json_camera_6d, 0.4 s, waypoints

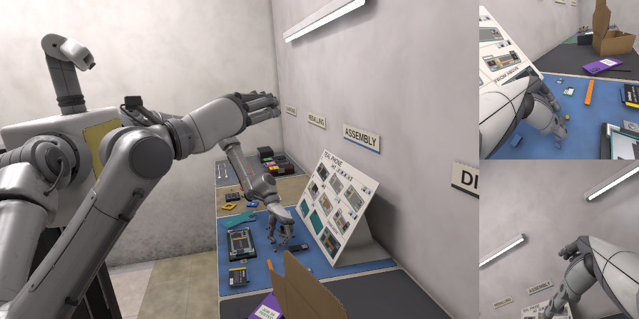R 6 -84 553, 39 -7 92, 82 -43 -38, 104, tips 9 -10 133, 25 112 135, 7 113 135, -11 113 131. L 138 308 1034, -14 99 -4, -71 -8 70, 4, tips 17 -36 122, 18 -65 124, 7 -47 80, -11 -43 71. Base. Camera 628, -13 -95 -28
{"right": {"position": [0.006, -0.084, 0.553], "rotation": [-0.418, -0.902, 0.107, 0.821, -0.426, -0.380], "gripper": 0.104, "thumb": [0.009, -0.010, 0.133], "index": [0.025, 0.112, 0.135], "middle": [0.007, 0.113, 0.135], "ring": [-0.011, 0.113, 0.131]}, "left": {"position": [0.138, 0.308, 1.034], "rotation": [-0.687, -0.125, -0.716, -0.713, -0.075, 0.697], "gripper": 0.004, "thumb": [0.017, -0.036, 0.122], "index": [0.018, -0.065, 0.124], "middle": [0.007, -0.047, 0.080], "ring": [-0.011, -0.043, 0.071]}, "base": [0.000, 0.000, 0.000]}

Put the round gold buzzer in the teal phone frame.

{"right": {"position": [0.005, -0.085, 0.553], "rotation": [-0.418, -0.902, 0.106, 0.821, -0.426, -0.381], "gripper": 0.104, "thumb": [0.009, -0.010, 0.133], "index": [0.025, 0.112, 0.135], "middle": [0.007, 0.113, 0.135], "ring": [-0.011, 0.113, 0.131]}, "left": {"position": [0.132, 0.312, 1.030], "rotation": [-0.689, -0.125, -0.714, -0.710, -0.076, 0.700], "gripper": 0.004, "thumb": [0.017, -0.036, 0.122], "index": [0.019, -0.065, 0.124], "middle": [0.007, -0.047, 0.080], "ring": [-0.011, -0.043, 0.070]}, "base": [0.000, 0.000, 0.000]}
